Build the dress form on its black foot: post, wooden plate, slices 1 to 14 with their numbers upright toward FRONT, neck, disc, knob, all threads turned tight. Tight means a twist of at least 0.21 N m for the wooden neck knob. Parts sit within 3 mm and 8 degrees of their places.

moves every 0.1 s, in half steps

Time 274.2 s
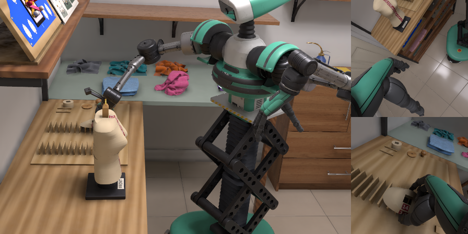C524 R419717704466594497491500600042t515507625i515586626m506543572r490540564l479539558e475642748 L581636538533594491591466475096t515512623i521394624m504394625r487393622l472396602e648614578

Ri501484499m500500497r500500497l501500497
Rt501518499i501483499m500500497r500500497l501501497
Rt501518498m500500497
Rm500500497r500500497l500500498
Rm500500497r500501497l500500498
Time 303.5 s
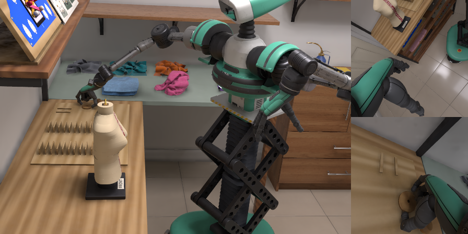C524 R398724768500600500410500543037t515511613i515582613m506544575r490541566l478539560e490630779 L581636538533594491591466475096t515512623i521394624m504394625r487393622l472396602e648614578

hold
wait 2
R500502500
R500504500
hold
hold
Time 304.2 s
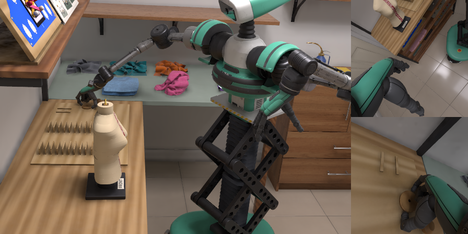C524 R398725768500600500410500543037t515511612i515582613m506544575r490541566l478539560e489630778 L581636538533594491591466475096t515512623i521394624m504394625r487393622l472396602e648614578

hold
R500502500
R500504500
hold
hold
R500504500
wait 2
Rt501505494i501495494
hold
Ri501496495
Rt501504499i501496499
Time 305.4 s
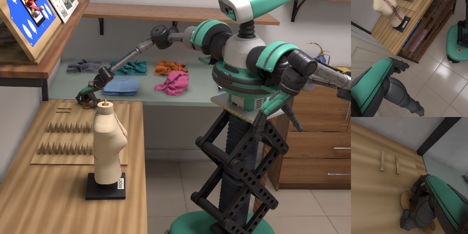C524 R398725768500600500410500543029t516517607i516577608m506544575r490541566l478539560e489631778 L581636538533594491591466475096t515512623i521394624m504394625r487393622l472396602e648614578

Rt501505500i501495500
Rt500502500i500499500
Rt499505499i500496499m500500498r500500499l501500498
Rt500508498i501493497m500500497r500500497
Rt500508498i501491497m500500497l501500497
R500502500t500509498m500500497r500500497
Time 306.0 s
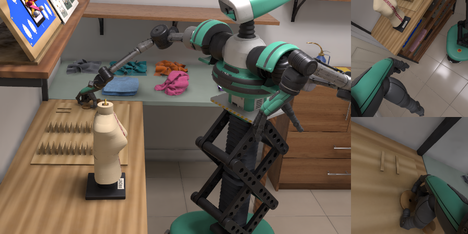C524 R398725768500600500410500543028t517518607i516577608m506544572r491541564l479539558e489631778 L581636538533594491591466475096t515512623i521394624m504394625r487393622l472396602e648614578

Rm500500497r499500497l500500497
Ri502490497m500500497
Rm500500497r500500497l500500498
Rm500500497r500501497l500501498
hold
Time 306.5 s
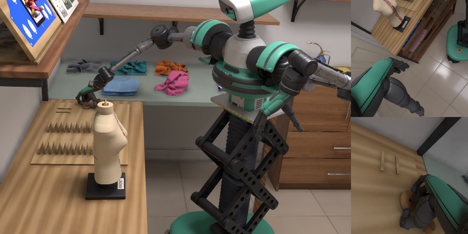C524 R398725768500600500410500543028t517518607i516577608m506544567r490541559l479540554e489631778 L581636538533594491591466475096t515512623i521394624m504394625r487393622l472396602e648614578

Rm500500497r500501497l500501498
R500496500
R500490500
R500482500m500501498r500501499l500501499
R500472498
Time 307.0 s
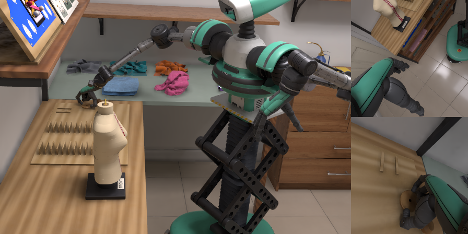C524 R398724768500600500410500543028t517518607i516577608m506544564r490542557l478541552e490630779 L581636538533594491591466475096t515512623i521394624m504394625r487393622l472396602e648614578

R504450492500498500500
R508428482
R512418466500494500500
R517418448500492500500
R523420430500490500500
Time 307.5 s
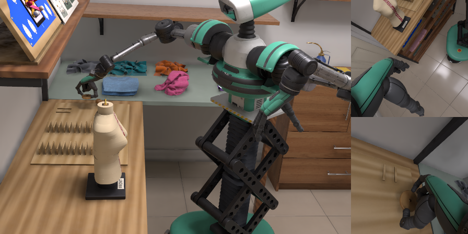C524 R401707761499600500408499540028t517518607i516577608m506545563r490542556l478542551e494624784 L581636538533594491591466475096t515512623i521394624m504394625r487393622l472396602e648614578

R527424416500488498500
R531430406500486498500
R533436398500486498500
R535442396500486500500
R535446394498484500500
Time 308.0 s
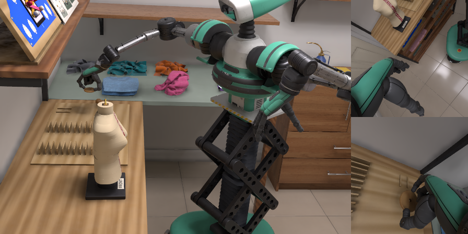C524 R408690738500600501405499530028t517518607i516577608m506545563r490542556l478542551e495622785 L581636538533594491591466475096t515512623i521394624m504394625r487393622l472396602e648614578

R537448392498484500500
R537448392500484498500
R535448392500486498500
R535448394500486498500e463504462
R537450394500484500500e461500457
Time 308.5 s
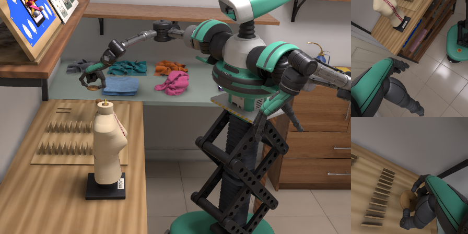C524 R417678711500600500401500517028t517518607i516577608m506545563r490542556l478542551e489624778 L581636538533594491591466475096t515512623i521394624m504394625r487393622l472396602e648614578

R535448394500484500500
R537448392500484500500
R535448392500486500500
R535446392500486500500
R535448394500484498500
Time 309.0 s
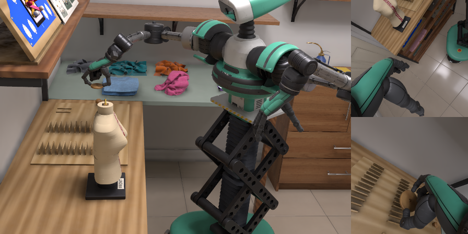C524 R425665684500600500400500504028t517518607i516577608m506545563r490542556l478542551e478624764 L581636538533594491591466475096t515512623i521394624m504394625r487393622l472396602e648614578

R537448394500484498500
R537450394500484500500e469486418
R535448394498486500500t498509498r499501499l500500499e473480414
R535448394498484500500
R535452392500484500500
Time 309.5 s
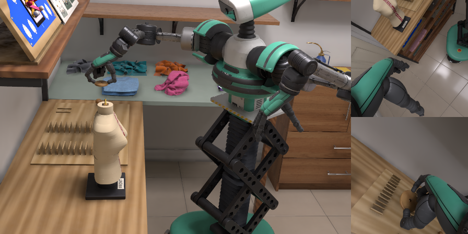C524 R434652657500600500400500491028t516517607i516577608m506545563r490543556l478542551e471621743 L581636538533594491590466475096t515512623i521394624m504394625r487393622l472396602e648614578

R533452390500482500500
R531456388500480500500
R531462388498478500500e505476404
R528466384498476502500e511474404
R524470384498476502500e517474406
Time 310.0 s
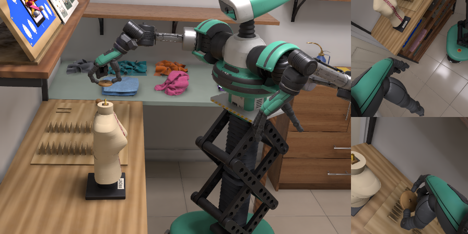C524 R441641629500600500404500473029t515517607i516577608m506545563r490543555l478542551e470615718 L581636538533594491591466475096t515512623i521394624m504394625r487393622l472396602e648613578

R522478382500474500500
R518478380498472500500
R516484380498468502500
R512488386498470502500
R509492406498474502500t501509497
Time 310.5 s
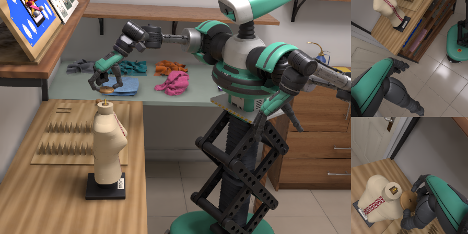C524 R446637599500600501413501451029t515517607i516577608m506545563r490543555l478542551e479611693 L581636538533594491591466475096t515512623i521394624m504394625r487393622l472396602e648614578

R505496434498482502500
R502500466498490502500
hold
hold
hold
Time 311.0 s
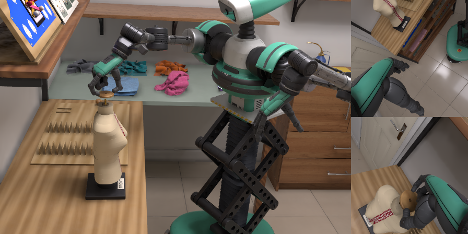C524 R447636590500600500418500443028t517518607i516577608m506545563r490543555l478542551e485610685 L581636538533594491591466475096t515512623i521394624m504394625r487393622l472396602e648614578

hold
R500508502
R500514502500500502500
R498518504
R498514502
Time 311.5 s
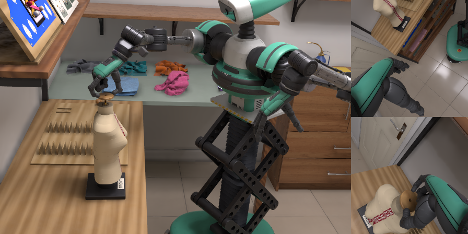C524 R447639591499600500418499443028t517518607i516577608m506545563r490543555l478542551e484612686 L581636538533594491591466475096t515512623i521394624m504394625r487393622l472396602e648614578

R500512502
R500508500
R500506500
hold
hold
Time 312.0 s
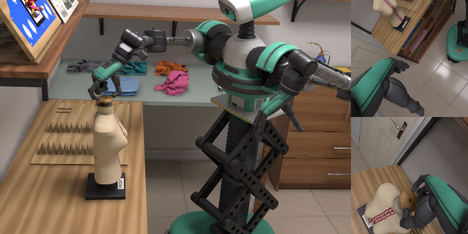C524 R446641591499600500418499443028t517518607i516577608m506545563r490543555l478542551e483613686 L581636538533594491591466475096t515512623i521394624m504394625r487393622l472396602e648614578

hold
R500506500
R502514500t498508498
R502518500
R500516500e498502502
R500510500e498496500
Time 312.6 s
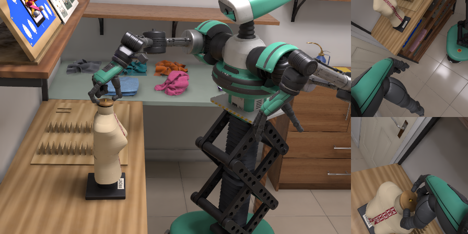C524 R447644591499600500418499443028t516518607i516577608m506545563r490543555l478542551e483614687 L581636538533594491591466475096t515512623i521394624m504394625r487393622l472396602e648614578

Rt499506498i501492498
Rt500502499i500497499
Rt501499500i500501500
Rt501498500i500502500
Rt500497501i500503502
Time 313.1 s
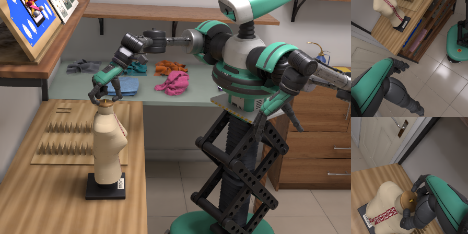C524 R447645591499600500418499443029t516517607i516577608m506545563r490543555l478542551e483614687 L581636538533594491591466475096t515512623i521394624m504394625r487393622l472396602e648614578

Rt499494506i499506507m500499504r500499502l500499501
Rt499491511i499508511m500500506r500498506l501498505
Rm500500506r500499505l501499504
Rm500500506r501497505l501499506
Rm500499505r501498504
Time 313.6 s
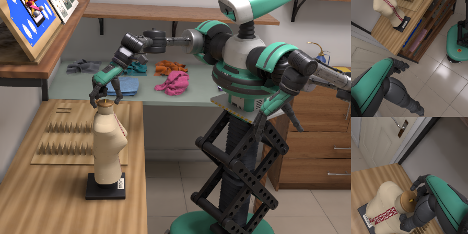C524 R447645591499600500418499443044t515507618i515587619m506544570r490541561l478540555e483614687 L581636538533594491591466475096t515512623i521394624m504394625r487393622l472396602e648614578

Rm500499504l501499504
Rr500500502l500500502
Rm500500501
Rr499501501l500500501
Rr500501501
Rr500501501
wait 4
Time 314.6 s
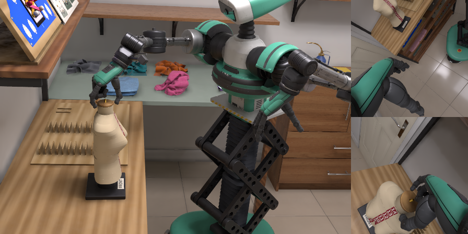C524 R447645591499600500418499443043t515507618i515587619m506543574r490540566l479539560e483614687 L581636538533594491591466475096t515512623i521394624m504394625r487393622l472396602e648614578

R500474502
R500448504500500498500
R502428518
R505432538
R503456576
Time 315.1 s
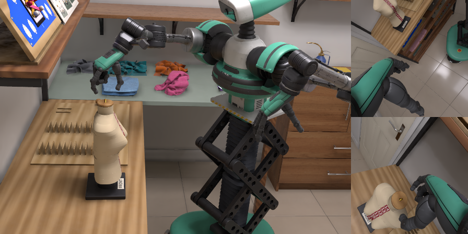C524 R447632595499600500418500443043t515507618i515587619m506543574r490540566l479539560e482609689 L582636538533594491591466475096t515512623i521394624m504394625r487393622l472396602e648614578

R505484606
R508504624e444520621
R510508626e458518623 Le502496502
R512510626e470518620
R512506624e482516616
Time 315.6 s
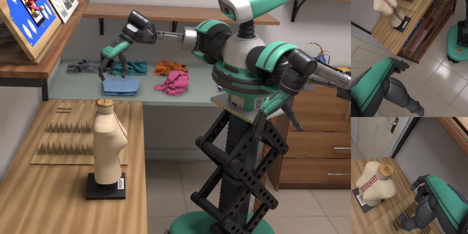C524 R449632625499600499418499443043t515507618i515587619m506543574r490540566l479539560e471613717 L581636538533594491591466475096t515512623i521394624m504394625r487393622l472396602e648614578

R512508624
R510508624
R510510624
R510508624
R512506624
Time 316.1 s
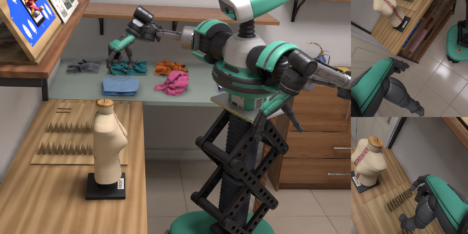C524 R452634655499600500418499443043t515507618i515587619m506543574r490540566l479539560e471617746 L581636538533594491591466475096t515512623i521394624m504394625r487393622l472396602e648613578

R512506624
R512506622
R510508616
R507506594
R505504566
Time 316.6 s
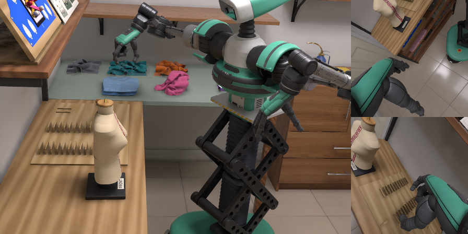C524 R455635682500600500418499443043t515507618i515587619m506543574r490540566l479539560e485618774 L581636538533594491591466475096t515512623i521394624m504394625r487393622l472396602e648613578

R502502534
hold
R500500500
hold
hold
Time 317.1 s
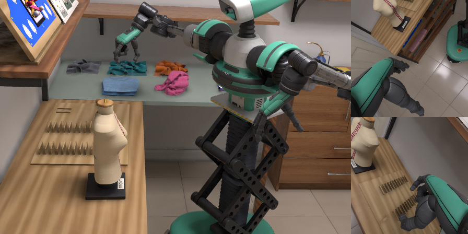C524 R455635685500600500418500443043t515507618i515587619m506543574r490540566l479539560e488618778 L581636538533594491591466475096t515512623i521394624m504394625r487393622l472396602e648613578

B502503496
B507513486
B514527471
B521541457
B527550447
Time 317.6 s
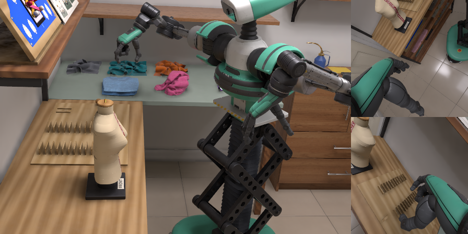C524 R457635684500600500413500451043t515507618i515587619m506543574r490540566l479539560e496618774 L570635527532594487588466467096t515512623i521394624m504394625r487393622l472396602e642613564

B530554442
B530553443
B526547449
B520537460
B512523474
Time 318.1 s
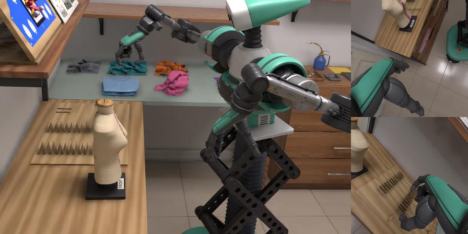C524 R459635677500600501406500466043t515507618i515587619m506543574r490540566l479539560e514618760 L543637502530594483581466452096t515512623i521394624m504394625r487393622l472396602e620613527

B505509489
hold
hold
hold
hold
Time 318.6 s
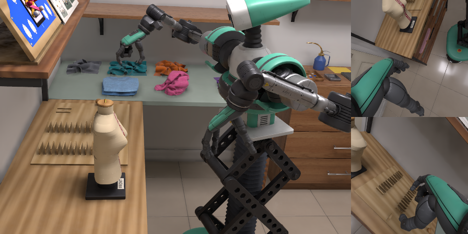C524 R459635679500600500405500467043t515507618i515587619m506543574r490540566l479539560e516618759 L542635504529594482581466452096t515512623i521394624m504394625r487393622l472396602e617613524

hold
hold
hold
hold
hold
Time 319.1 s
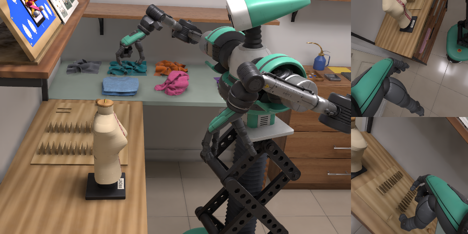C524 R459635678500600500406500467043t515507618i515587619m506543574r490540566l479539560e516618759 L542636503529594482581466452096t515512623i521394624m504394625r487393622l472396602e617613524

hold
Rt500499501i500501501m500500502
Rt500495504i502507504m499502516
Rt501488505i505512505m498515536
Rt497485504i507515504m499547547
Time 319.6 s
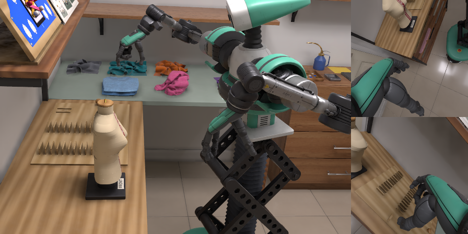C524 R459635678500600500406500467060t516498623i519597624m505550602r490540566l479539560e516618759 L542636503529594482581466452096t515512623i521394624m504394625r487393622l472396602e617613524

Rt500487501i506508502m501558533
Ri504505500m502542515
Rt501497499i502502499m502523500
hold
Rm500505499
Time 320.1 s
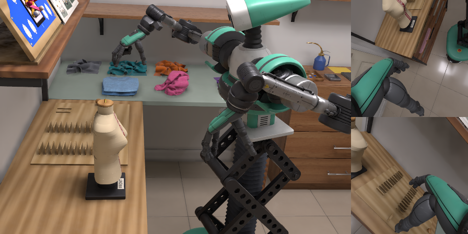C524 R459635678500600500406500467096t515488623i524605624m507606625r490540566l479539560e516618759 L542636503529594482581466452096t515512623i521394624m504394625r487393622l472396602e617613524

hold
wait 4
R490508520500502500500t500509502i500492502m500496500
R479518544t500514502i500486502m500491500
R465530574500504500500t500516501i500485501m500488500
R457538591500506500500t500512500i500489500m500488500
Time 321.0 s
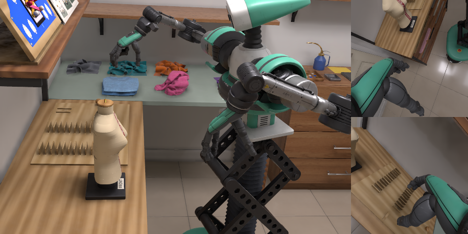C524 R455640688500600500405500469075t515503625i524591626m506596625r490540566l479539560e522618762 L542636503529594483581466452096t515512623i521394624m504394625r487393622l472396602e617613524

R451542601500508500500t500510500i500490500m500488500
R449544603500506500500t500507500i500489500m500488500
R449542603500506502500t500508500i500496500m500488500
R451544603500506502500t500504500i500496500m500495500
R451542603500508500500t500503500i500497500m500495500
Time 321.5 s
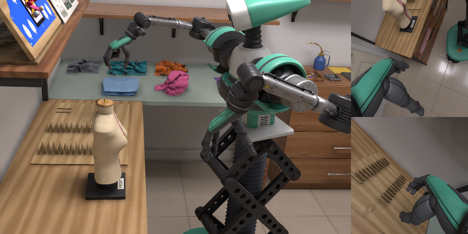C524 R442651714500600500403500474052t515514625i524581626m506581625r490540566l479539560e534616767 L542636503529594482581466452096t515512623i521394624m504394625r487393622l472396602e617613524

R449544603500508500500i500497500m500499500
R449544603500508500500t500506499i499496499m500496499r500500499l500500498
R451546603502506502500t500501500i500499500m500499500r500500501l501500500
R451548601502506502500r500500501
R453554597500508502500i500501500l500500501
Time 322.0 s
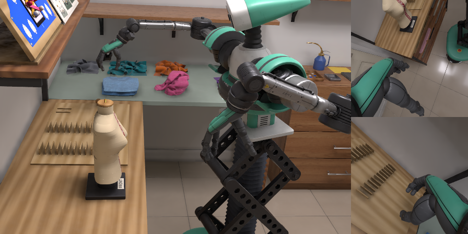C524 R430662739500600500402500480047t515516624i524578626m506578625r490540566l479539560e535615767 L542636503529594482581466452096t515512623i521394624m504394625r487393622l472396602e617613524

R453560593500508500500i500501500
R455566589500508500500
R457574585502506500500
R459582583502508502500
R461588575500508502500
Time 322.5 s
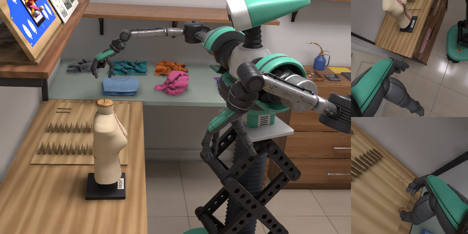C524 R420680761500600500401501487048t515515625i524578626m506578625r490540566l478539560e527620765 L542636503529594482581466452096t515512623i521394624m504394625r487393622l472396602e617613524

R465592570500508502500
R469596562500506500500
R471594554500506500500
R477580540500506502500e450536465
R484560526
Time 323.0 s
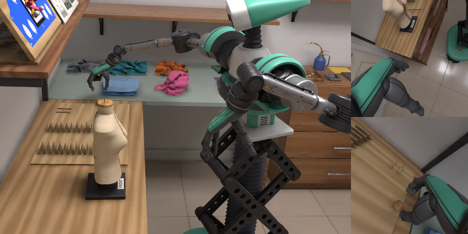C524 R413702775500600500400500492048t515515625i524578626m506578625r490540566l478539560e514629757 L542636503529594482581466452096t515512623i521394624m504394625r487393622l472396602e617613524

R490528512502502502500
R498512502
R500500500
hold
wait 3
R498498498
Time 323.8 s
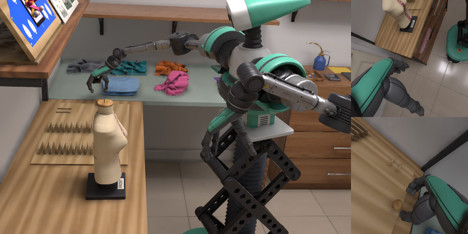C524 R412704776500600500400500492048t515515625i524578626m506578625r490540566l478539560e512631755 L542636503529594482581466452096t515512623i521394624m504394625r487393622l472396602e617613524

hold
hold
hold
R502518500
R502538498
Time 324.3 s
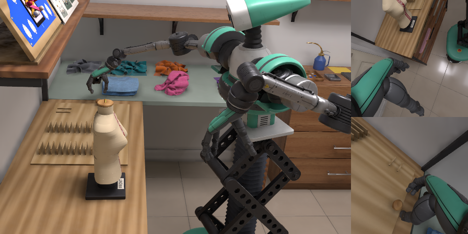C524 R412706776500600500400500492048t515515625i524578626m506578625r490540566l478539560e511632754 L542636503529594482581466452096t515512623i521394624m504394625r487393622l472396602e617613524

R502552498
R500552500
R500548500
R500540500
R500522500
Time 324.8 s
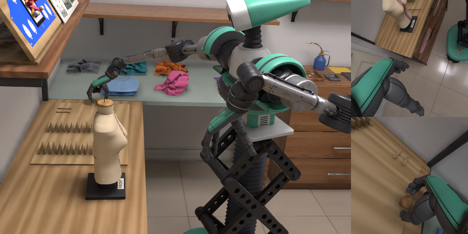C524 R412718776500600500400500492048t515515625i524578626m506578625r490540566l478539560e508639749 L542636503529594482581466452096t515512623i521394624m504394625r487393622l472396602e617613524

R500508500
hold
Rt500503500i500497500m500497500
Rt500505500i500495500m500495500
Rt500505500i500495500m500495500
Rt500505500i500494500m500495500
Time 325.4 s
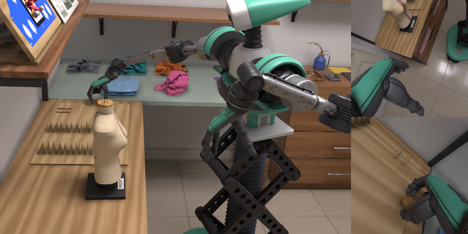C524 R412718776500600500400500492040t515519625i524574626m506574625r490540566l478539560e507639749 L542636503529594482581466452096t515512623i521394624m504394625r487393622l472396602e617613524

Rt500504500i500494500m500495500
Rt500504500i500494500m500495500
Rt500505500i500494500m500495500
Rt500505500i500494500m500495500
Rt500501500i500499500m500495500
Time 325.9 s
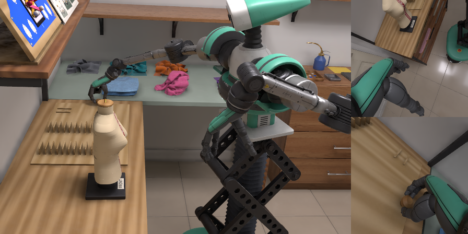C524 R412718776500600500400500492027t515524625i524566626m506567626r490540566l478539560e507639749 L542636503529594482581466452096t515512623i521394624m504394625r487393622l472396602e617613524

Rt500504499i500497499m500499499
Rt501511497i499495498m500497498r500500498l501500498
Rt501518496i499492498m500495498r500500497l501500497
Rt501514497i499493498
Rr500500497l501500497
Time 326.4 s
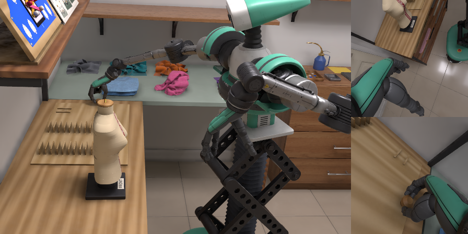C524 R412718776500600500400500492025t515526624i524566626m506567625r490540564l479539557e507639749 L542636503529594482581466452096t515512623i521394624m504394625r487393622l472396602e617613524

Rm500493498r500500497
Rl500500498
Ri498492498r500500497l500500498
Rl500500498
Rr499500497l500501498
Rl500501498
hold
